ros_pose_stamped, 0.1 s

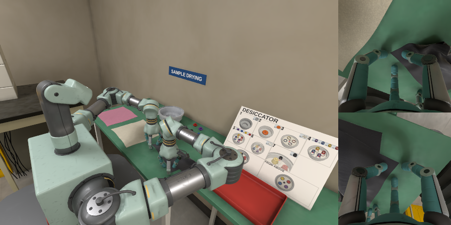R 401 -42 15, 2 -1 -100, -97 23 -2, 37, tips 0 -27 146, 23 13 146, -23 13 146. L 448 162 15, 3 -1 -100, 94 -34 3, 37, tips 0 27 147, 23 -13 147, -23 -13 146. Base. Camera -9 -499 616, 59 68 -44, 76 -65 3
right_pose: {position: {x: 0.4011, y: -0.0422, z: 0.0147}, orientation: {x: -0.621, y: 0.784, z: -0.009, w: 0.007}}
right_gripper: {position: 0.0372}
right_thumb: {thumb_x: 0.0000, thumb_y: -0.0271, thumb_z: 0.1462}
right_index: {index_x: 0.0231, index_y: 0.0128, index_z: 0.1462}
right_middle: {middle_x: -0.0228, middle_y: 0.0130, middle_z: 0.1462}
left_pose: {position: {x: 0.4478, y: 0.1616, z: 0.0151}, orientation: {x: 0.817, y: 0.576, z: 0.008, w: 0.010}}
left_gripper: {position: 0.0371}
left_thumb: {thumb_x: 0.0000, thumb_y: 0.0268, thumb_z: 0.1466}
left_index: {index_x: 0.0229, index_y: -0.0132, index_z: 0.1465}
left_middle: {middle_x: -0.0228, middle_y: -0.0134, middle_z: 0.1464}
base: {forward: 0.0000, left: 0.0000, turn_left: 0.000}

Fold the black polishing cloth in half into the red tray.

right_pose: {position: {x: 0.4014, y: -0.0431, z: 0.0107}, orientation: {x: -0.621, y: 0.784, z: -0.010, w: 0.006}}
right_gripper: {position: 0.0392}
right_thumb: {thumb_x: 0.0000, thumb_y: -0.0272, thumb_z: 0.1472}
right_index: {index_x: 0.0240, index_y: 0.0137, index_z: 0.1471}
right_middle: {middle_x: -0.0241, middle_y: 0.0141, middle_z: 0.1471}
left_pose: {position: {x: 0.4479, y: 0.1618, z: 0.0120}, orientation: {x: 0.817, y: 0.576, z: 0.007, w: 0.010}}
left_gripper: {position: 0.0385}
left_thumb: {thumb_x: 0.0000, thumb_y: 0.0271, thumb_z: 0.1470}
left_index: {index_x: 0.0231, index_y: -0.0136, index_z: 0.1468}
left_middle: {middle_x: -0.0232, middle_y: -0.0138, middle_z: 0.1467}
base: {forward: 0.0000, left: 0.0002, turn_left: 0.000}
